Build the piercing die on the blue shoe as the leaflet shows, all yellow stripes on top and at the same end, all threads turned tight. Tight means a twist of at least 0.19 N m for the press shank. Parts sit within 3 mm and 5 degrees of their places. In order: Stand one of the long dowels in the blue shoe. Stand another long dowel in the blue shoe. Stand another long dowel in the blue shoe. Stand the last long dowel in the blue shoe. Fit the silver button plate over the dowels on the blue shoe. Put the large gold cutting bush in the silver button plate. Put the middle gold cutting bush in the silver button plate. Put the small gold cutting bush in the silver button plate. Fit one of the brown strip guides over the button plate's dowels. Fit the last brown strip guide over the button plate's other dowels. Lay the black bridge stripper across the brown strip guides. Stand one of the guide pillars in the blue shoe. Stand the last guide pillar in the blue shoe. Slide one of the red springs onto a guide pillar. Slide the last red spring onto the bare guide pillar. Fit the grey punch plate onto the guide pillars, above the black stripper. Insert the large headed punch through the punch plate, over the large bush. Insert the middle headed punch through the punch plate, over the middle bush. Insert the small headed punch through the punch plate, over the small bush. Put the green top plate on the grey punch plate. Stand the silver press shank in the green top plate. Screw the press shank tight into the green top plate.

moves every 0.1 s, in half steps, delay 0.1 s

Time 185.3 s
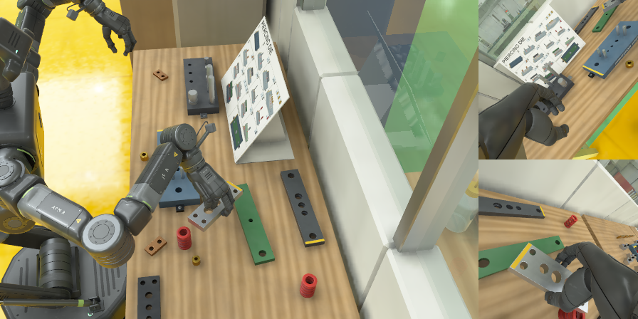C548 R485766455500600499584500445050t515515624i524579625m506579625r490542556l478542551e432730399 L407736580500600500402500518023t515472625i524434625m507434625r490460566l479461559e328724628

R426472620502448501500e522486546
R422472619500448500500e523486548
R421476616500450500500e524486557
R422478612502450501500e522486563
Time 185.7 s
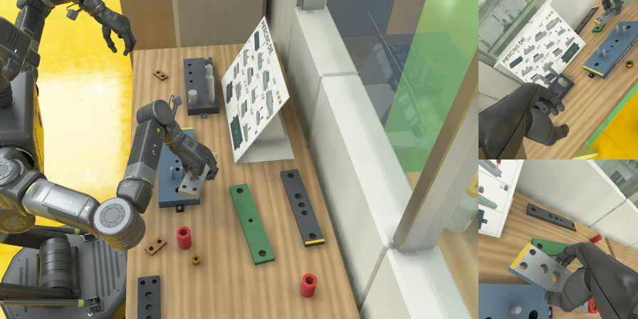C548 R470762480500600499598500479050t515515624i524579625m506579625r490542556l478542551e437728410 L406736580500600500402500518023t515472625i524434625m507434625r490460566l479461559e328724628

R431484599502456501500e519488555
R442492581502464501500e515494548
R460506554502476501500e510500533
R477514528502486501500
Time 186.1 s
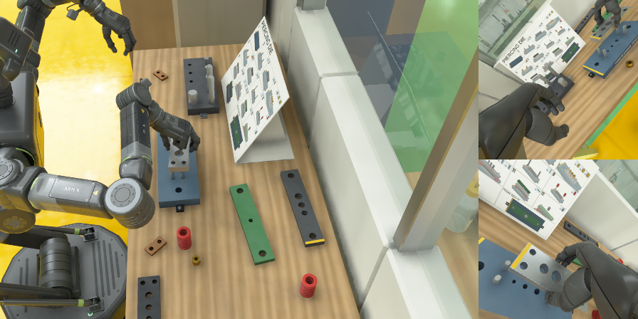C548 R457762499500600500600500508050t515515624i524579625m506579625r490542556l478542551e440727420 L406736580500600500402500518023t515472625i524434625m507434625r490460566l479461559e328723628

R490514509500492500500
hold
hold
hold
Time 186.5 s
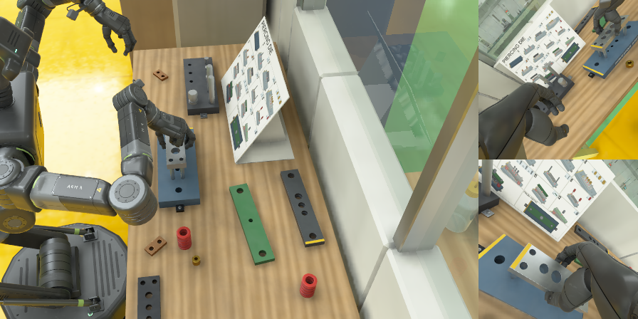C548 R455765502500600499599500513049t515515624i524579625m506579625r490542556l478542551e440728421 L407736580500600500402500518023t515472625i524434625m507434625r490460566l479461559e328723628

hold
hold
R498490495
hold
R498490495
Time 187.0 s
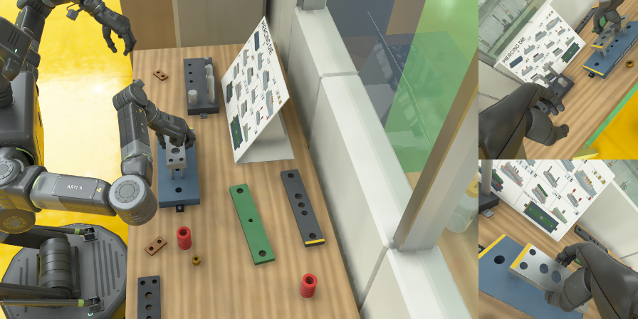C548 R455765501500600499599500513050t515515624i524579625m506579625r490542556l478542551e440728420 L406736580500600500402500518023t515472625i524434625m507434625r490460566l479461559e328724628

hold
R499490497
hold
R499492497
R499496497502500501500
R499500497
